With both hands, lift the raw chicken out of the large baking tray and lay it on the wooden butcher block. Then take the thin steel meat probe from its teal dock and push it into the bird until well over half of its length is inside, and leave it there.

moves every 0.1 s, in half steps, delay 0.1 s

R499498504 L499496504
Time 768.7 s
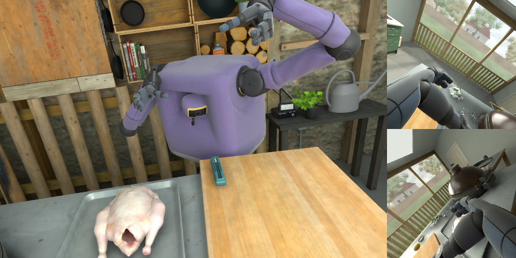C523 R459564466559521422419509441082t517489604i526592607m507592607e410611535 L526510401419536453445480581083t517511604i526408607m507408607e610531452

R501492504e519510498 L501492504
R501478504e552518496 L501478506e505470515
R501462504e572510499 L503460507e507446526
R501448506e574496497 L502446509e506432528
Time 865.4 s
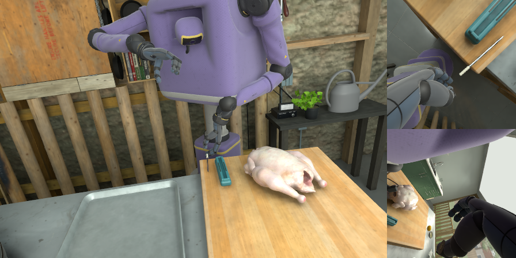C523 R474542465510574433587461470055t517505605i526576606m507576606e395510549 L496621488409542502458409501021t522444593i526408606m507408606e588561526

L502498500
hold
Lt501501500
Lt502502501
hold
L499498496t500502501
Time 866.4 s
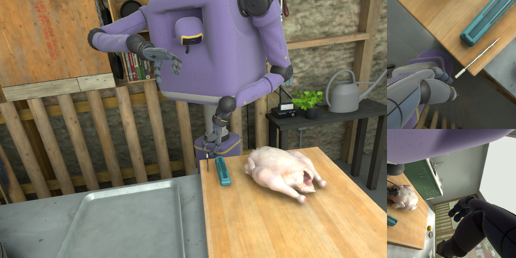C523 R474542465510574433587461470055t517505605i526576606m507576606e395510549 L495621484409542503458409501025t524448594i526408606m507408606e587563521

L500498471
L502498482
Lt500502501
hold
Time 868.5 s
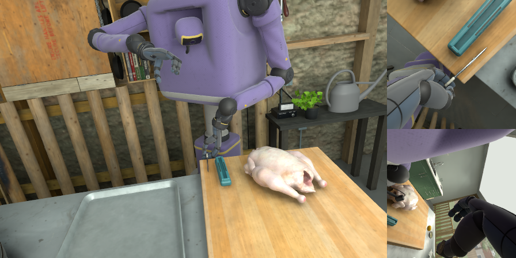C523 R474542465510574433587461470055t517505605i526576606m507576606e395510549 L495621477409542503458409501005t522444593i526423609m507423609e586564517

Li500504500m500504500
Li500504500m500504500
Li500504500m500504500
hold
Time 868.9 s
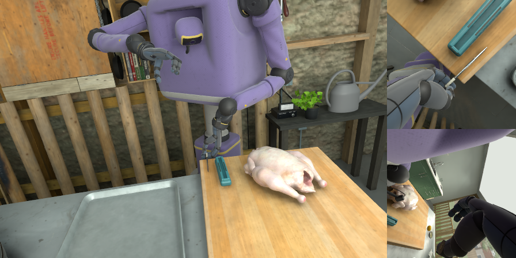C523 R474542465510574433587461470055t517505605i526576606m507576606e395510549 L495621477409542503458409501000t522444593i526428609m507428609e586564517

hold
hold
L500492500t500499500
L500486502t500498499
L502484502
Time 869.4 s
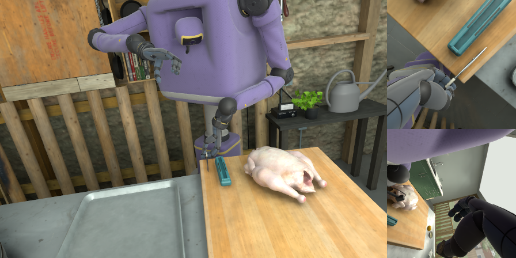C523 R474542465510574433587461470055t517505605i526576606m507576606e395510549 L495621477409542503458409501000t522444593i526430609m507430609e586564517

L502484502
L502488500
Lt500499500
hold
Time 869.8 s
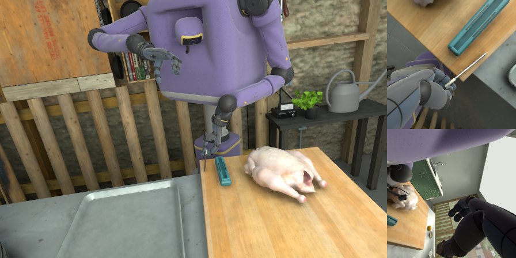C523 R474542465510574433587461470055t517505605i526576606m507576606e395510549 L495618477409542503458409501000t522443592i526430609m507430609e586564517

hold
L501504506t500501501
L500512510
L500514512
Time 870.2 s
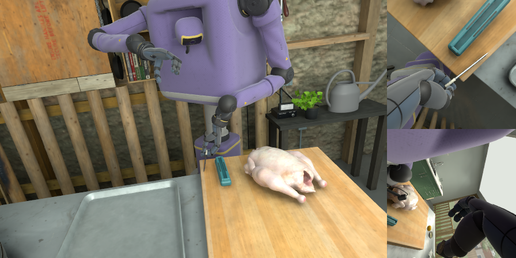C523 R474542465510574433587461470055t517505605i526576606m507576606e395510549 L495619478409542503458409501000t522443593i526430609m507430609e586564517

L502512511t500501501
Lt500501500
hold
L500498502
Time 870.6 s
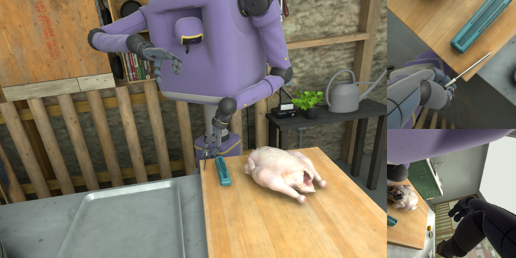C523 R474542465510574433587461470055t517505605i526576606m507576606e395510549 L495621479409542503458409501000t522444594i526431609m507431609e586564518

hold
Li500499499m500499499
Li500496500m500496500
hold
Li500496500m500496500
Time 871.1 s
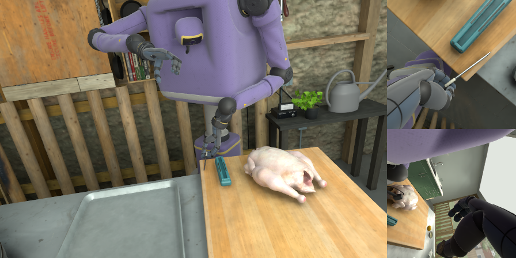C523 R474542465510574433587461470055t517505605i526576606m507576606e395510549 L495622479409542503458409501000t522445594i526429608m507429608e586564518

Li500496500m500496500
Li500496500m500496500
Li500496500m500496500
Li500496500m500496500
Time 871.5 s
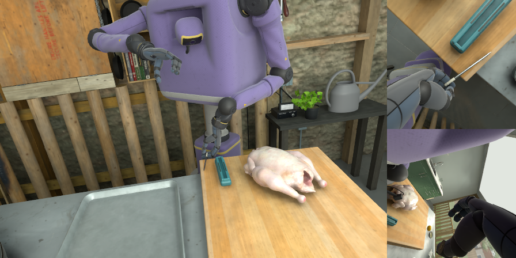C523 R474542465510574433587461470055t517505605i526576606m507576606e395510549 L495622479409542503458409501005t522445594i526424608m507424608e586564518

Li500496500m500496500
Li500496500m500496500
Li500496500m500496500
Lt500499500i500496500m500496500
Lt500499499i500496499m500496499
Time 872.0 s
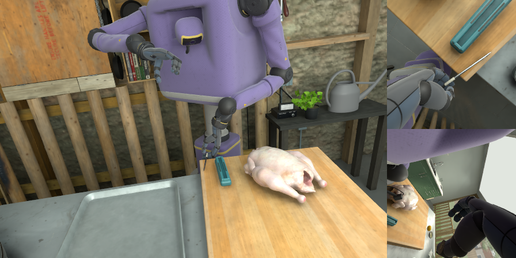C523 R474542465510574433587461470055t517505605i526576606m507576606e395510549 L495622479409542503458409501012t522445594i526417608m507417608e586564518

Li500496499m500496499
Li500496499m500496499
Li500496500m500496500
Li500496499m500496499
Lt500502501i500496499m500496499
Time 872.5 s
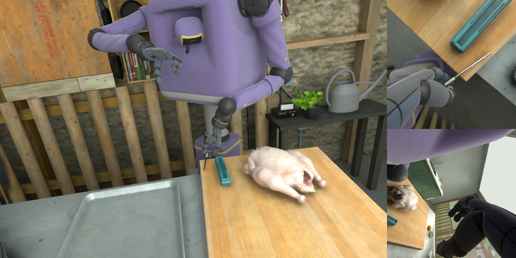C523 R474542465510574433587461470055t517505605i526576606m507576606e395510549 L495622479409542503458409501016t522444593i526412608m507412608e586564518

hold
hold
L502498498500506500500t500502501i500499500m500499500
L505496495500510500500
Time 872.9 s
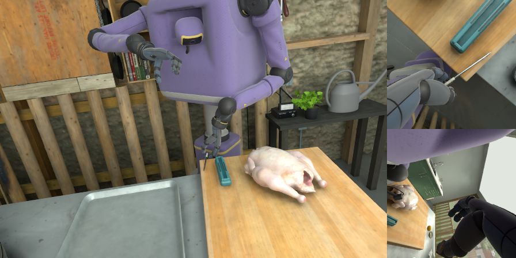C523 R474542465510574433587461470055t517505605i526576606m507576606e395510549 L495622479409542503458409501021t522446594i526409607m507409607e586564518

L506496493500512500500t500502501
L503496495500512500500
L503498496500508500500t500502501
hold
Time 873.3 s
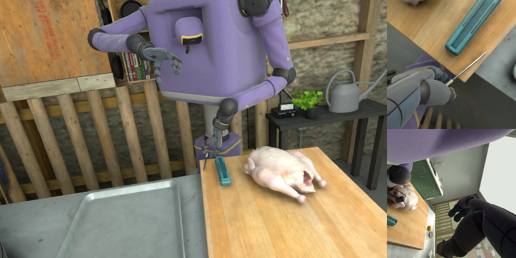C523 R474542465510574433587461470055t517505605i526576606m507576606e395510549 L495621478410542510458409505024t522447595i526408607m507408607e587564514

Lt500502501
Lt500502501
Lt500502501i500503500m500503500
Lt500502501i500504501m500504501
Lt500502501i500504501m500504501
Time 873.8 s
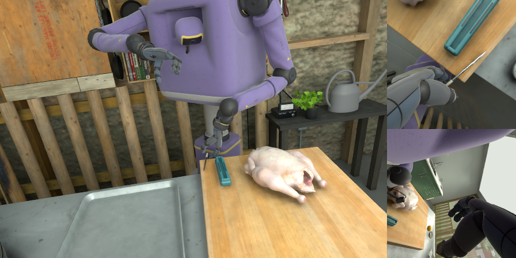C523 R474542465510574433587461470055t517505605i526576606m507576606e395510549 L495621478410542512459409505026t522450596i526409607m507409607e587564513

Lt500499500i500504501m500504501
Lt500496499i500504501m500504501
Lt501495498i500504501m500504501
Lt500495497i500504500m500504500
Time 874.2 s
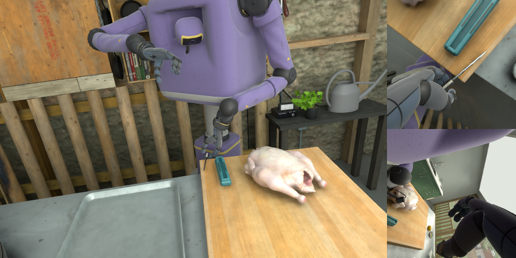C523 R474542465510574433587461470055t517505605i526576606m507576606e395510549 L495621478410542512459409505019t522449596i526414608m507414608e587564513

Li500504501m500504501
Li500504500m500504500
Lt500498498i500504500m500504500
Lt500499499i500504500m500504500
Li500504500m500504500
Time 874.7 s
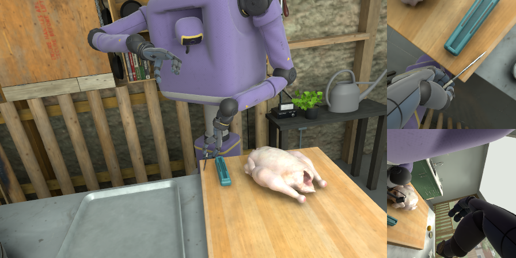C523 R474542465510574433587461470055t517505605i526576606m507576606e395510549 L495621478410542512459409505009t522444593i526420608m507420608e587564513

Li500504500m500504500
Li500504500m500504500
Li500504500m500504500
Li500504500m500504500
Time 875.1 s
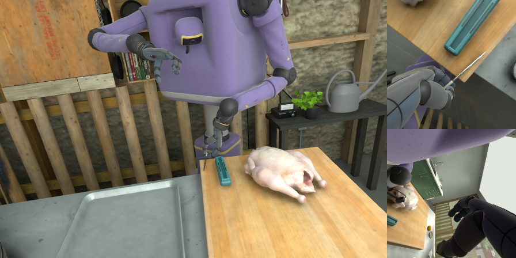C523 R474542465510574433587461470055t517505605i526576606m507576606e395510549 L495621478410542512459409505004t522444593i526425608m507425608e587564513

Li500504500m500504500
Li500504500m500504500
Li500504500m500504500
Li500504500m500504500
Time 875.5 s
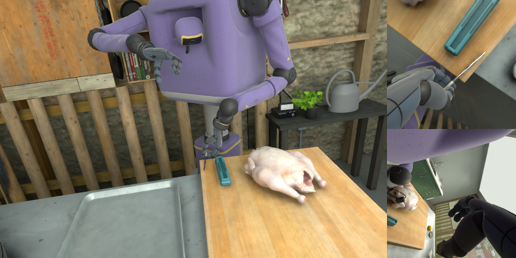C523 R474542465510574433587461470055t517505605i526576606m507576606e395510549 L495621478410542512459409505000t522445593i526429609m507429609e587564513

Lt499498500i500504500m500504500
Lt499497499i500504499m500504499
Li500504499m500504499
Lt500498499i500504499m500504499
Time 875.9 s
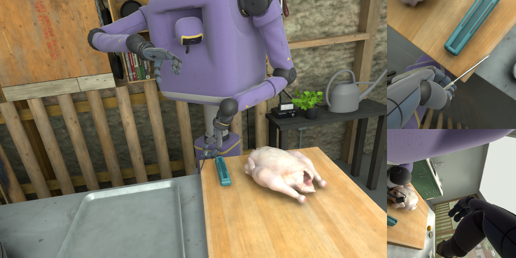C523 R474542465510574433587461470055t517505605i526576606m507576606e395510549 L495621478410542512459409505000t521444594i526433608m507433608e587564513

Li500504499m500504499
hold
hold
Lt501501500
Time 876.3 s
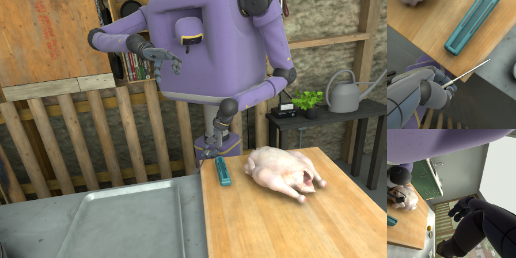C523 R474542465510574433587461470055t517505605i526576606m507576606e395510549 L495621478410542512459409505000t521443594i526436607m507436607e587564513

L502498502
L503498507
L502498509i500500499m500500499
hold
Lt500500501
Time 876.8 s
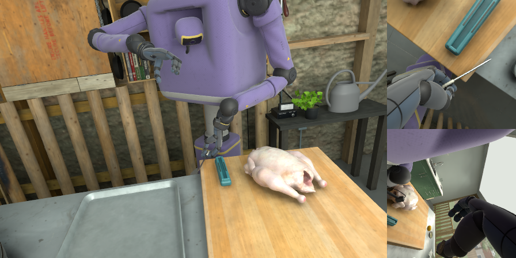C523 R474542465510574433587461470055t517505605i526576606m507576606e395510549 L496621479410542512459409505000t522444594i526436607m507436607e587564514

L502498502
hold
Lt500501500i500496500m500496500
Li500496501m500496501
Li500496501m500496501
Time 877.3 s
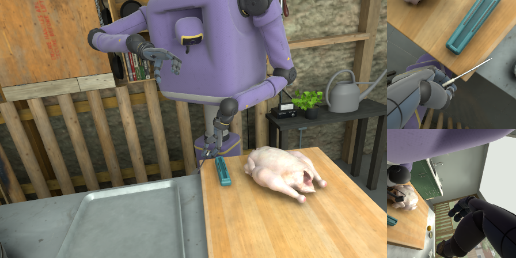C523 R474542465510574433587461470055t517505605i526576606m507576606e395510549 L496621479410542512459409505000t522444594i526435606m507435606e588564514

Li500496501m500496501
Li500496500m500496500
Li500496500m500496500
Li500496500m500496500
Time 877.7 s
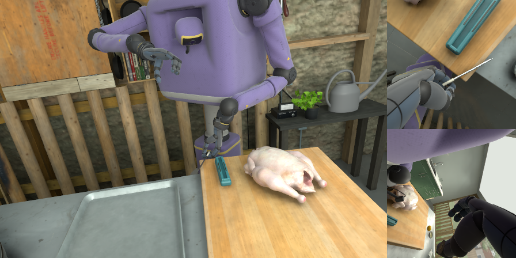C523 R474542465510574433587461470055t517505605i526576606m507576606e395510549 L496621479410542512459409505000t522445594i526430607m507430607e588564514

Lt500499500i500496500m500496500
Li500496500m500496500
Li500496500m500496500
Lt500500499i500496500m500496500
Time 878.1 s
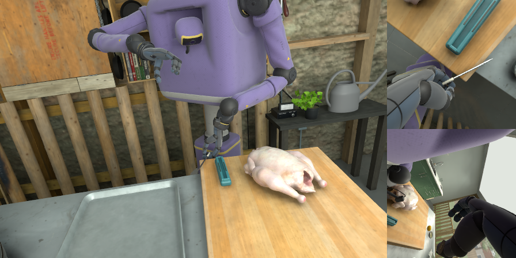C523 R474542465510574433587461470055t517505605i526576606m507576606e395510549 L496621479410542512459409505004t522445594i526425607m507425607e588564514

Lt500500499i500496500m500496500
hold
Li500497499m500497499
hold
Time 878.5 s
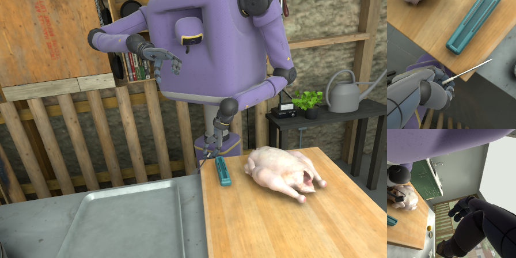C523 R474542465510574433587461470055t517505605i526576606m507576606e395510549 L496621479410542512459409505008t522444593i526421607m507421607e588564514

Li500498499m500498499
hold
Li500499500m500499500
hold
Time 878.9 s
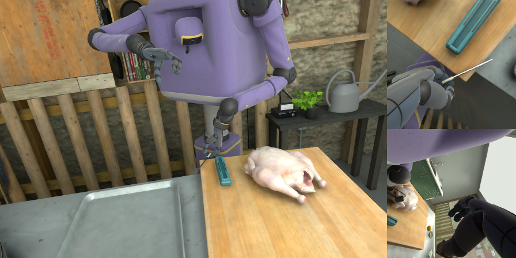C523 R474542465510574433587461470055t517505605i526576606m507576606e395510549 L496621479410542512459409505011t522445593i526418606m507418606e588564514

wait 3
Li500496500m500496500
hold
hold
Li500497500m500497500
hold
Li500498500m500498500
